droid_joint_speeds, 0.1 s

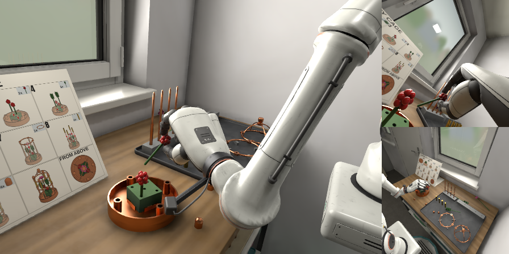R joints -57 37 117 -133 117 111, 566 248 138, 71 -49 -51, 46 -23 86, 11, tips 22 42 176, 23 86 178, 10 64 89, -14 60 80, -31 60 72. Torso joints 466. Base. Camera 232 758 412, 44 -82 -36, -86 -50 11

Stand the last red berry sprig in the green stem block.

[-0.10, 0.05, -0.03, -0.15, 0.08, -0.19, 1.00, 0.000, 0.000, 0.000, 0.000, 0.000, 0.000, 0.000, 0.000, 0.000, 0.000, 0.000, 0.000, 0.000, 0.000, 0.000, 0.000, 0.000, 0.000, 0.00]
